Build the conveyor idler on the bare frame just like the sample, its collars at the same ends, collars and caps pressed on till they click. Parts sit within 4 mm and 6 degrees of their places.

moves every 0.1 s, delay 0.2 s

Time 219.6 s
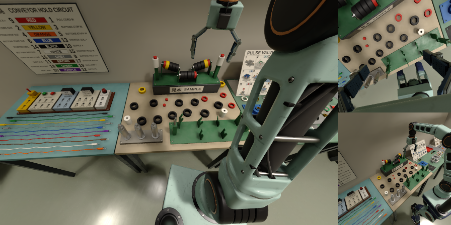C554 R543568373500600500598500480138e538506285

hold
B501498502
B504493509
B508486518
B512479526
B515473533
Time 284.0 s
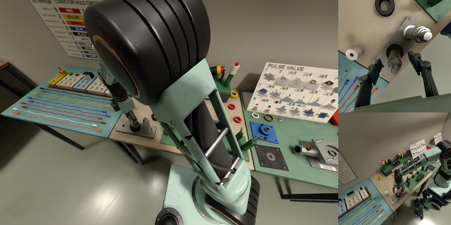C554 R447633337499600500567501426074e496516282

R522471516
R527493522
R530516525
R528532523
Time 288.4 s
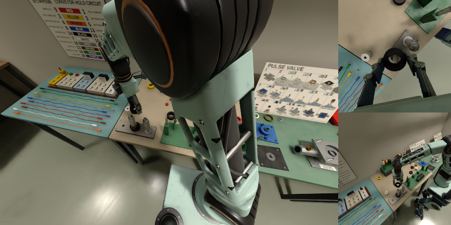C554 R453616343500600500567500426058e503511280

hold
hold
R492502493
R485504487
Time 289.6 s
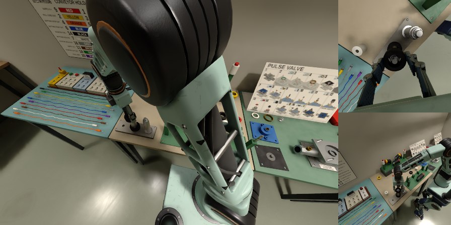C554 R446627337500600500567500426058e498514280

R500532500
R500537500
R500531500
R500518500
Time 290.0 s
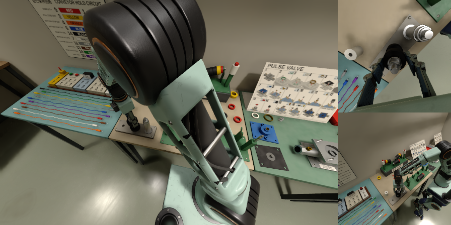C554 R446639337500600500567500426058e494517283

R501508500
R500502500
hold
hold
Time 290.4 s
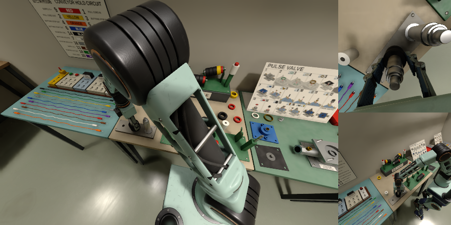C554 R446647337500600500567500426058e491521286

R500500500500500500515
hold
hold
hold
R500493500
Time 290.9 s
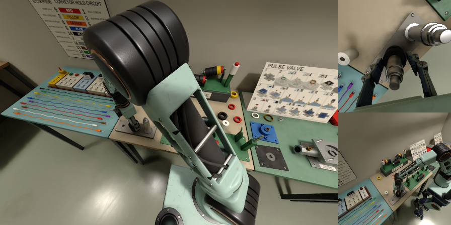C554 R446647337500600500567500426071e491521286

R500480500
R502465501
R504453502
R507449505
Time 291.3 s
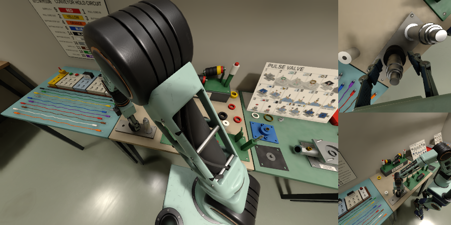C554 R446643337500600500567500426074e492519284

R512448508
R520453513
R528460518
R536472524
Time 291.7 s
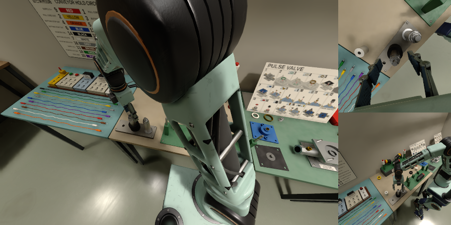C554 R449621339499600500567501426074e501512279

R542486528e512497504
R545499529
R544509528
R544517528
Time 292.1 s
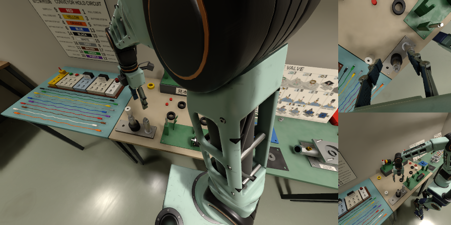C554 R464608349499600500567501426074e509509279

R542522528
R541525527
R539527525
R539530525
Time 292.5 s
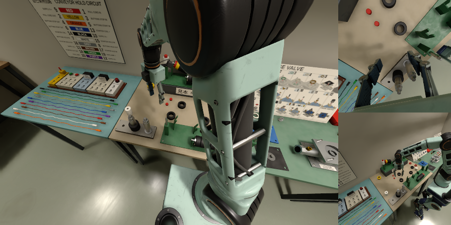C554 R483615362500600500567500426074e512510286

R537531524
R535532523
R536534523
R535535523
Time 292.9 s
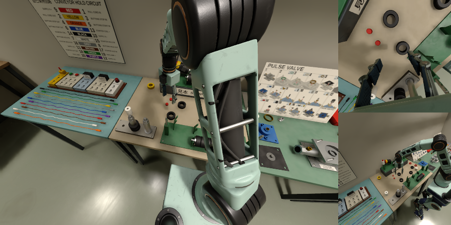C554 R500628373500600500567500426074e513515297

R533536522
R528533519
R521528514
R513517508
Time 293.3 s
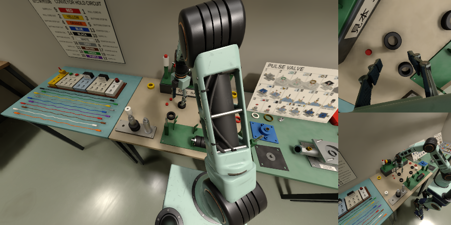C554 R515643383500600500567500426074e516524310

R505507503
R501501501500500500500
hold
hold
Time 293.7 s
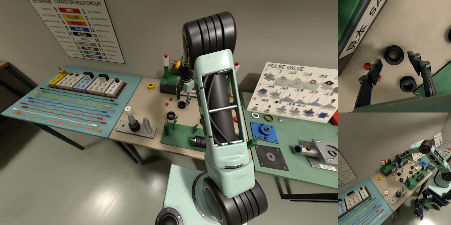C554 R521651387500600500567500426074e519529316

R500510500
R499519500
R499521500
R500516500
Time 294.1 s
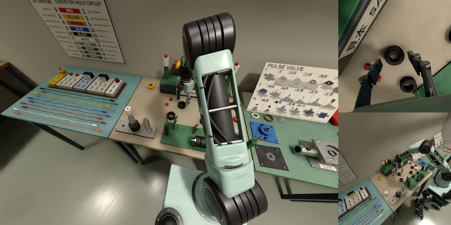C554 R521653387500600500567500426074e518530317

R500508500
hold
R500500500
R500500500500500500460
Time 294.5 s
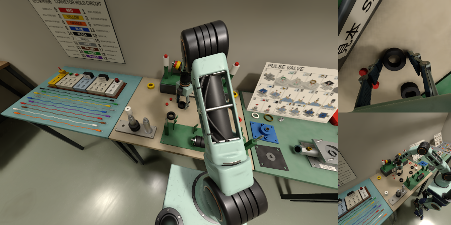C554 R521660387500600500567500426074e518533320

R500500500500500500460
R500500500500500500460
R500500500500500500460
R500500500500500500490
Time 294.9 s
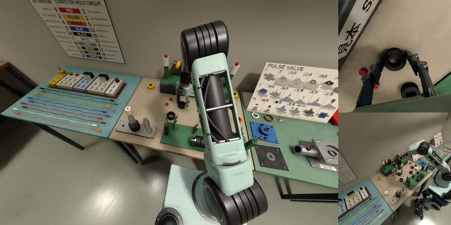C554 R521660387500600500567500426060e518533320

R500500500500500500490
R500493500500500500490
R499480499
R493466495
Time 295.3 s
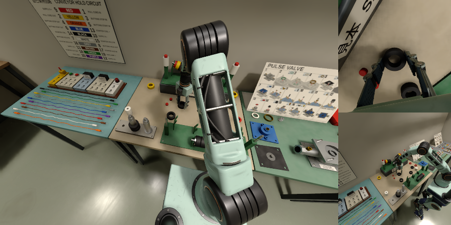C554 R521660387500600500567500426059e518533320

R483458489
R473458483
R467464479
R463469476
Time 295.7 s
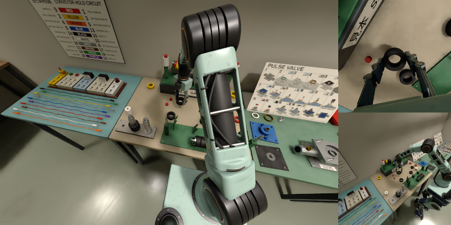C554 R516644384499600500567501426058e517526313

R460473475
R457477474e487487473
R456479473
R456481472
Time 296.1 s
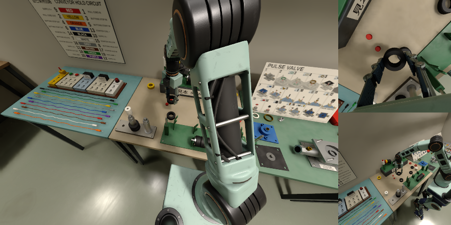C554 R499631373500600500567500426058e513517300

R457483473
R455485472500500500500
R454487471
R455488472
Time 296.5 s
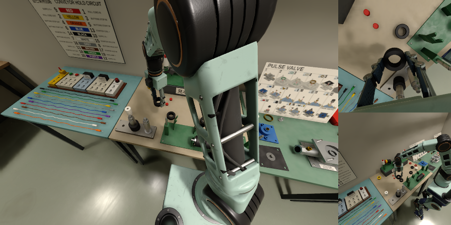C554 R480623361500600500567500426058e509513289

R455489473
R460491475
R468493479
R481496488
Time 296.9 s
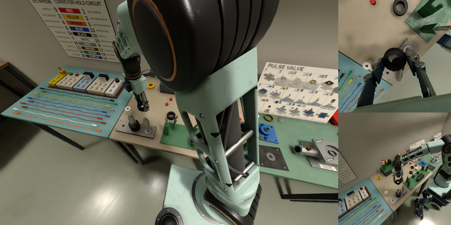C554 R460618348500600500567500426058e505511281

R491499495
hold
hold
hold
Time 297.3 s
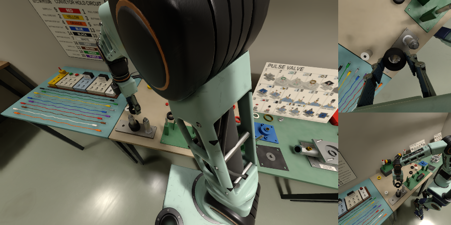C554 R453616343500600500567500426058e503511279

R493501494
R486503488
R484508486
R486513488
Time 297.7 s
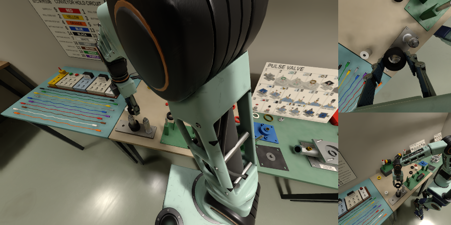C554 R451617341500600500567500426058e502512279

R491516493
R496517497
R499515499
R500513500
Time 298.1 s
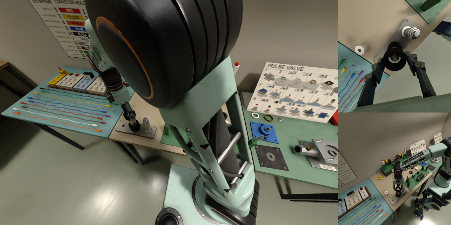C554 R446623337500600500567500426058e499513278

R500513500
R500516500
R500522500
R500527500
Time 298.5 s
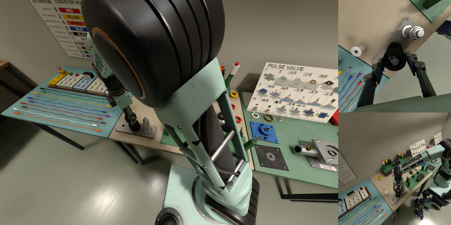C554 R446629337500600500567500426058e497515280

R500523500
R500515500
R500507500
R500502500
